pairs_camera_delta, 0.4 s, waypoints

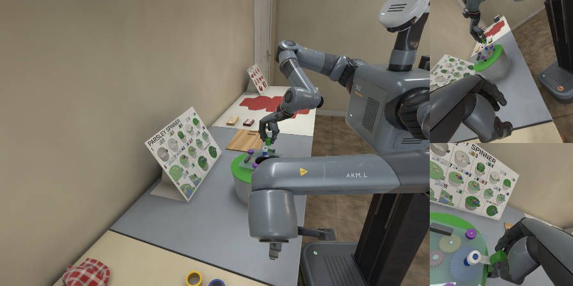R 223 -16 969, 7 88 47, -60 -34 72, 18, tips 16 28 123, 25 63 125, 6 62 125, -14 42 56. L 133 238 543, 9 88 46, -9 47 -88, 31, tips 17 -23 123, 26 -70 125, 6 -70 125, -13 -40 66. Base. Camera 662, -7 -88 -47

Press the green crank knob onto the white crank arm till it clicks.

R: position x=+0 y=+0 z=+0 rotation rx=+0.0 ry=+0.0 rz=-0.1 grip=+13 thumb thumb_x=+1 thumb_y=-6 thumb_z=+0 index index_x=+1 index_y=+9 index_z=+0 middle middle_x=+0 middle_y=+8 middle_z=-1 ring ring_x=+0 ring_y=-1 ring_z=+5 | L: position x=+1 y=+0 z=-1 grip=-1 thumb thumb_x=+0 thumb_y=+0 thumb_z=+0 index index_x=+0 index_y=+0 index_z=+0 middle middle_x=+0 middle_y=-1 middle_z=+0 ring ring_x=+0 ring_y=+0 ring_z=+0 | base forward=+0 left=+0 turn_left=+0.0
